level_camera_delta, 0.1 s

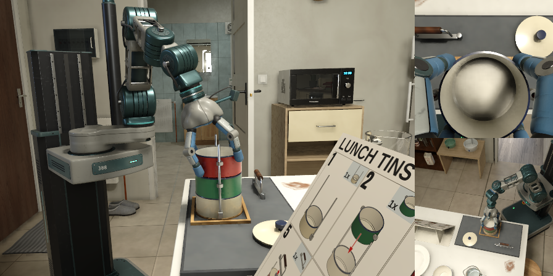R 20 195 783, 34 94 0, -65 23 -72, 120, tips 0 -69 158, 70 0 158, 0 70 158, -70 0 158. Camera 349, 0 18 98, 100 3 0

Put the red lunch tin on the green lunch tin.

R499503500500500500496t500499500i501500500m500501500r499500500
